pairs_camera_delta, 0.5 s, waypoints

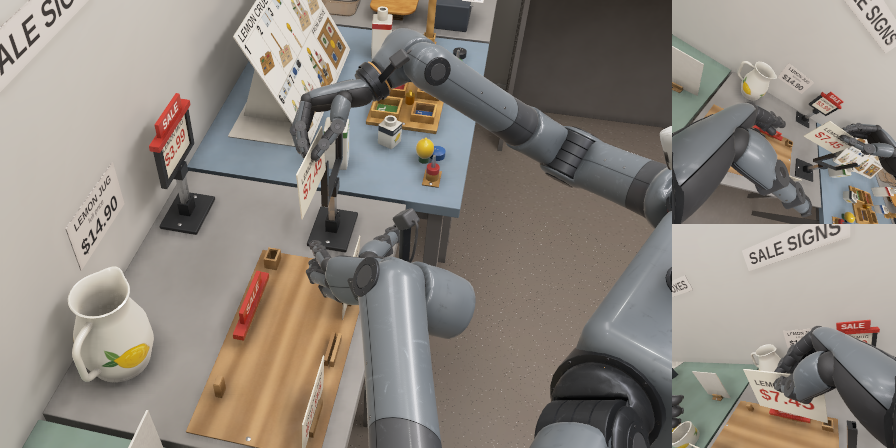R -37 -114 1172, -26 96 -11, -96 -25 11, 0, tips 17 41 123, 24 55 124, 6 53 124, -13 50 121. L 29 26 1028, 12 -39 91, 92 -29 -25, 96, tips 17 13 122, 29 -106 123, 6 -107 125, -18 -107 121. Camera 1059, -1 -71 -70

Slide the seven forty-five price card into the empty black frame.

R: position x=+19 y=-83 z=+82 rotation rx=+0.0 ry=+0.7 rz=-0.1 thumb thumb_x=+3 thumb_y=+23 thumb_z=-10 index index_x=-1 index_y=-13 index_z=-6 middle middle_x=+0 middle_y=-6 middle_z=-3 ring ring_x=+0 ring_y=-5 ring_z=-2 | L: position x=+0 y=+0 z=+0
